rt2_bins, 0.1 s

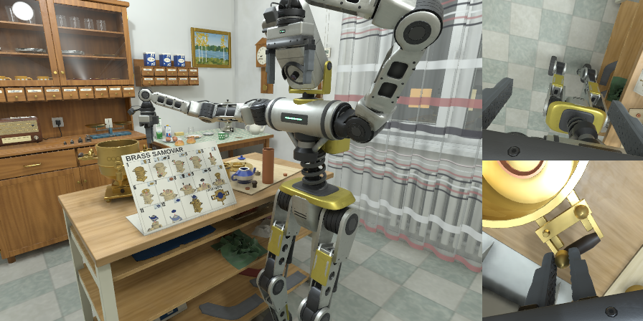R 377 -638 260, 0 0 -100, -62 -78 0, 16. L 306 148 529, 0 0 -100, 0 -100 0, 110. Base. Camera 854 654 524, -60 -76 -27, -78 62 -1

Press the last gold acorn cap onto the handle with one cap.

0 128 128 128 128 128 128 255 128 128 128 128 128 128 0 128 128 128
